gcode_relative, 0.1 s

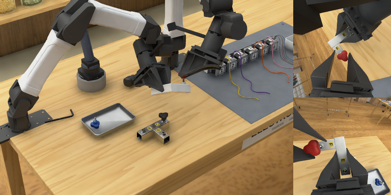R 323 63 145, 84 -30 -45, -14 -92 36, 25. L 329 121 177, 18 -64 -75, -46 62 -63, 40. Camera 1216 -700 986, -63 49 -60, 60 80 2

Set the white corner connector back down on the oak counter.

T1 G91 G1 X0.0 Y0.0 Z0.0 A0.0 B0.0 C0.0 S14.6
T2 G91 G1 X-0.1 Y-0.3 Z-1.1 A7.4 B-3.3 C-9.5 S39.6
